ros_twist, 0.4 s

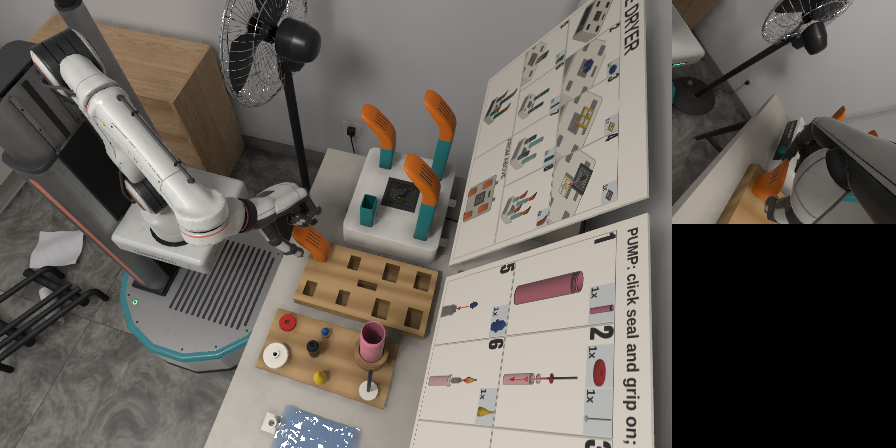R 478 -39 84, 50 -2 -87, 3 100 0, 40, tips 21 24 177, 21 109 178, 9 62 105, -14 57 94, -31 55 85. Base. Camera 731 -470 979, -19 46 -87, 95 30 -4

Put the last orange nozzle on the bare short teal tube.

twist: {linear: {x: 0.000, y: 0.000, z: 0.000}, angular: {x: 0.00, y: 0.00, z: 0.00}}
gripper: {position: 0.032}
thumb: {thumb_x: 0.000, thumb_y: 0.016, thumb_z: 0.000}
index: {index_x: 0.000, index_y: -0.012, index_z: 0.000}
middle: {middle_x: 0.000, middle_y: 0.000, middle_z: 0.000}
ring: {ring_x: 0.000, ring_y: 0.000, ring_z: 0.000}
little: {little_x: 0.000, little_y: 0.000, little_z: 0.000}
cmd_vel: {linear: {x: 0.000, y: 0.000}, angular: {z: 0.000}}
